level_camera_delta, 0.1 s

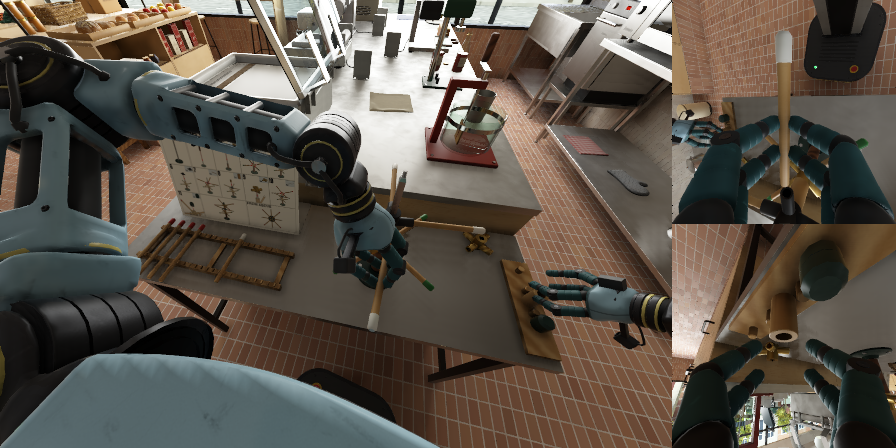R 491 499 215, -32 72 61, -88 0 -47, 44, tips 18 -30 131, 19 30 131, -19 31 131, -19 -30 131. L 77 340 173, 38 89 -23, -87 43 24, 5, tips 19 11 130, 19 -11 131, -19 -10 131, -19 11 130. Base. Camera 1370, 0 78 63, 100 0 0

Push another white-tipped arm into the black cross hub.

R501500499500500500501i500500500m500499500r500500500 L511505507500488498495t500481491i500530480m500531480r500471482 B500500500
